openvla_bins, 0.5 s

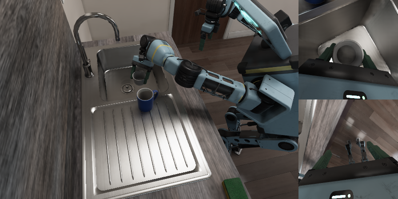R 302 -307 1058, 1 62 79, 54 -66 52, 110. L -60 -114 1115, -27 90 34, -88 -38 30, 76. Camera 1714, 0 -62 -78

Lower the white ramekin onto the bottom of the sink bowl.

128 128 128 128 128 128 255 106 202 178 127 121 119 154
